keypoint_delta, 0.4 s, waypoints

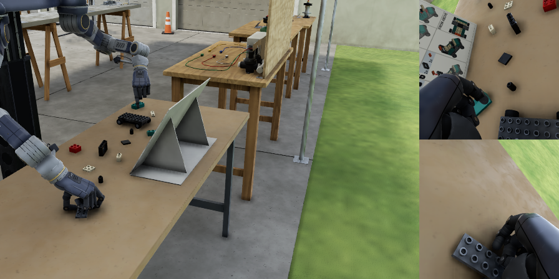R -352 689 1007, 0 100 0, 99 0 14, 24, tips 16 20 106, 17 74 106, 6 43 74, -10 40 66, -22 39 60. L -300 572 1699, 0 100 0, -16 0 99, 53, tips 15 0 124, 15 -93 125, 6 -43 74, -10 -40 66, -22 -39 60. Base. Camera 684, 1 40 92, 100 -4 0

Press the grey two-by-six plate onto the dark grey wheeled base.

R500504500505499502492499500t501505500i500494501m500500501r500500501l501500500 L501499499499500505501500496t500500500i500500500m500500500r500500500l500500500 B499500500
